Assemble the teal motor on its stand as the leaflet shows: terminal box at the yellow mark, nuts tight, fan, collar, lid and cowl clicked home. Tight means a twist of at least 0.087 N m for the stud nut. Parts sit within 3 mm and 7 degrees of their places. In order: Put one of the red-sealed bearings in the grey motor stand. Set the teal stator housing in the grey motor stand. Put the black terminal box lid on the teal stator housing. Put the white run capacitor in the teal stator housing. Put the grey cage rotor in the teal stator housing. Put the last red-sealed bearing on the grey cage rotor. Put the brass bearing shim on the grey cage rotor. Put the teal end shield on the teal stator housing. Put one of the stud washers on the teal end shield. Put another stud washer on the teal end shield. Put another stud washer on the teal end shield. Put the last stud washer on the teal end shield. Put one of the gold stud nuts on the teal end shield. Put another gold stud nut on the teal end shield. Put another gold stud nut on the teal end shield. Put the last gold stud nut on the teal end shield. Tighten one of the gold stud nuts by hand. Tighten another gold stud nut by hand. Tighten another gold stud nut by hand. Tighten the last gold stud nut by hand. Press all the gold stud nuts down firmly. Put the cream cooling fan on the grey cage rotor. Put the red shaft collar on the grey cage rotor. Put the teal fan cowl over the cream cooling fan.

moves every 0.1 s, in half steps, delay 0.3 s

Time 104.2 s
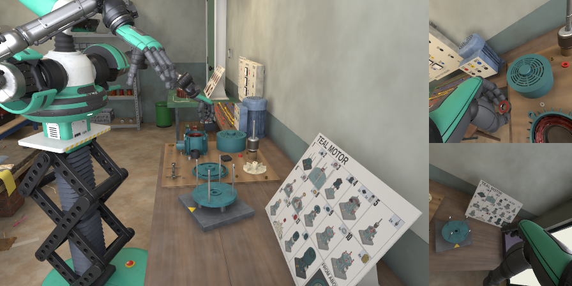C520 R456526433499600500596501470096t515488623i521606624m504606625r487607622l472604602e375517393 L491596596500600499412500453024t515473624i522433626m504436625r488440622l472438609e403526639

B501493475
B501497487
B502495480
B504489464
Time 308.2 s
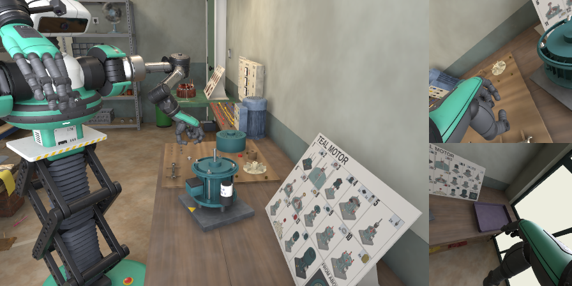C520 R419527390499600501580501440096t515488623i521606624m504606625r487607622l472604602e328518381 L478595507499600500405499469011t517471607i517435608m507457574r490460566l478461560e460530581

L516520563500464500500
L516520563502464500500
L518522563502464500500
L518522563500464500500
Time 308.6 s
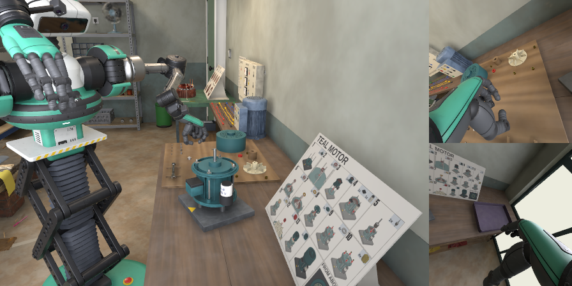C520 R419527390499600501580501440096t515488623i521606624m504606625r487607622l472604602e328518381 L481600521499600500417499444011t517471607i517435608m507457574r490460566l478461560e455533589

L518522563500464498500
L516522563502464498500
L516522563502464500500
L518522565500464500500
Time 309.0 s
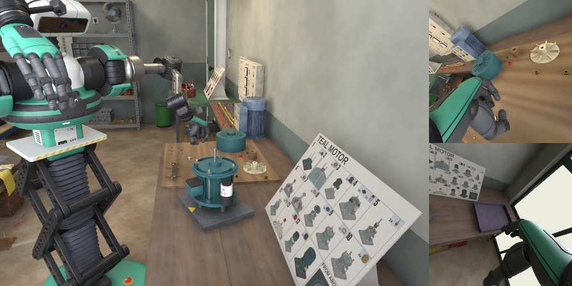C520 R419527390499600501580501440096t515488623i521606624m504606625r487607622l472604602e328518381 L485605535499600500436499423011t517471607i517435608m507457574r490460566l478461560e449534594

L516522563500464500500
L516520563502464500500
L518520565502464500500e485506509
L518522565500464500500e483508509
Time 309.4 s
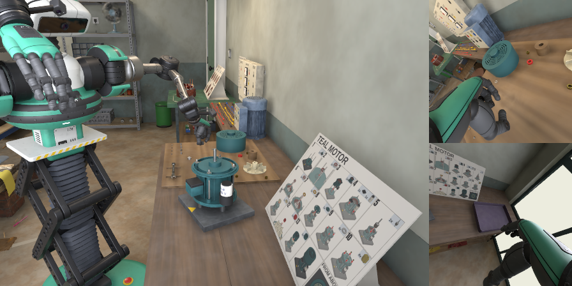C520 R419527390499600501580501440096t515488623i521606624m504606625r487607622l472604602e328518381 L489610549499600500459500409011t517471607i517435608m507457574r490460566l478461560e445534598

L516522563500464500500
L518520563500464498500
L516522563502464498500
L516522561502466500500
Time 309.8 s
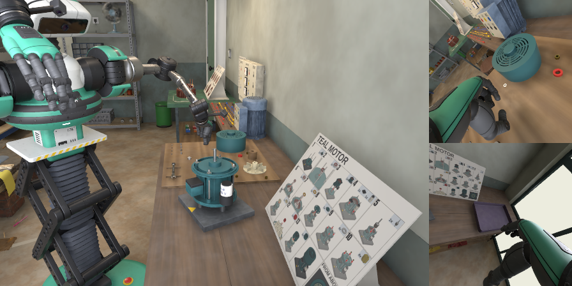C520 R419527390499600501580501440096t515488623i521606624m504606625r487607622l472604602e328518381 L492615563499600500486500401011t517471607i517435608m507457574r490460566l478461560e442535601

L516520559500468500500
L513514547500474500500
L508510533500482500500
L503506516
